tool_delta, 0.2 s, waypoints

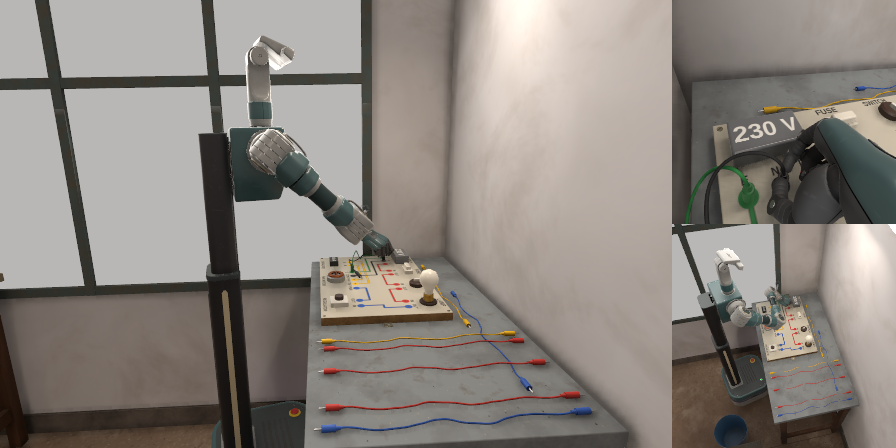R 185 476 1514, 27 90 35, 80 -1 -59, 1, tips 20 34 107, 19 56 108, 7 45 63, -10 42 56, -22 42 51. Base. Camera 1323, 0 22 98, 100 2 0

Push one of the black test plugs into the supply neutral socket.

R494500508500499500499t501525484i505477483m500500500r500500500l500500500 B500500500
